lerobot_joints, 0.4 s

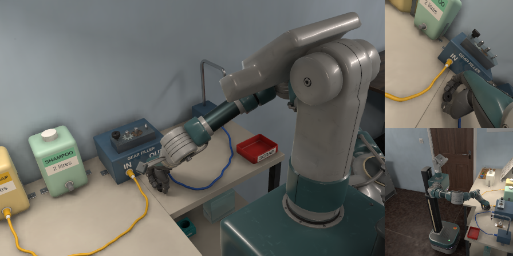R joints 106 25 -119 108 -123 60 -88, 553 11 817, -1 0 -100, 100 9 -1, 25, tips 14 26 124, 24 67 125, 6 67 125, -10 43 56, -22 42 51. Torso joints 567. Base. Camera -149 300 1491, 73 -43 -54, -55 -83 -7
{"j1.pos": 106.1, "j2.pos": 24.7, "j3.pos": -118.8, "j4.pos": 107.9, "j5.pos": -123.1, "j6.pos": 60.1, "j7.pos": -88.0, "grip.pos": 26, "thumb_x.pos": 14.2, "thumb_y.pos": 26.3, "thumb_z.pos": 123.9, "index_x.pos": 23.8, "index_y.pos": 66.7, "index_z.pos": 125.2, "middle_x.pos": 5.8, "middle_y.pos": 66.8, "middle_z.pos": 124.7, "ring_x.pos": -10.0, "ring_y.pos": 43.1, "ring_z.pos": 55.9, "little_x.pos": -21.8, "little_y.pos": 41.9, "little_z.pos": 50.9, "t1.pos": 567.4, "forward.pos": 0.0, "left.pos": 0.0, "turn_left.pos": 0.0}

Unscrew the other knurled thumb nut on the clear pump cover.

{"j1.pos": 109.4, "j2.pos": 24.6, "j3.pos": -116.8, "j4.pos": 107.5, "j5.pos": -118.8, "j6.pos": 62.4, "j7.pos": -89.7, "grip.pos": 32, "thumb_x.pos": 14.3, "thumb_y.pos": 23.6, "thumb_z.pos": 123.9, "index_x.pos": 23.8, "index_y.pos": 70.0, "index_z.pos": 125.2, "middle_x.pos": 5.8, "middle_y.pos": 69.2, "middle_z.pos": 124.7, "ring_x.pos": -9.9, "ring_y.pos": 41.0, "ring_z.pos": 63.6, "little_x.pos": -20.9, "little_y.pos": 39.8, "little_z.pos": 57.1, "t1.pos": 567.5, "forward.pos": -0.1, "left.pos": 0.0, "turn_left.pos": 0.0}
